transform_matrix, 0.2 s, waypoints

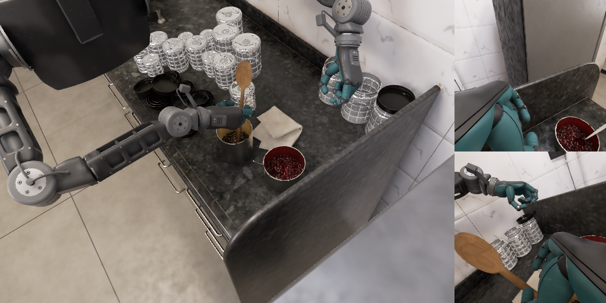R 330 274 169, -45 74 -50, 85 52 0, 17, tips 17 24 106, 17 69 107, 7 44 74, -10 40 65. L 511 433 233, -11 -48 -87, -98 21 1, 10, tips 17 -29 107, 18 -65 108, 7 -43 74, -10 -40 66. Base. Camera 924 -73 915, -53 24 -82, 56 82 -11
right matrix: -0.265 0.852 -0.451 0.330 0.429 0.523 0.736 0.274 0.864 0.002 -0.504 0.169; gripper: 0.017; thumb: 0.017 0.024 0.106; index: 0.017 0.069 0.107; middle: 0.007 0.044 0.074; ring: -0.010 0.040 0.065
left matrix: -0.180 -0.978 -0.106 0.511 -0.855 0.209 -0.476 0.433 0.487 0.005 -0.873 0.233; gripper: 0.010; thumb: 0.017 -0.029 0.107; index: 0.018 -0.065 0.108; middle: 0.007 -0.043 0.074; ring: -0.010 -0.040 0.066
base: 0.000 0.000 0.000

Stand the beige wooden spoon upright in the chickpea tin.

right matrix: -0.272 0.853 -0.446 0.354 0.430 0.523 0.736 0.236 0.861 0.008 -0.509 0.205; gripper: 0.018; index: 0.017 0.070 0.108; middle: 0.007 0.044 0.073; ring: -0.010 0.040 0.066
left matrix: -0.179 -0.978 -0.108 0.512 -0.850 0.209 -0.484 0.432 0.496 0.005 -0.868 0.233; middle: 0.007 -0.044 0.073
base: -0.001 0.000 0.000
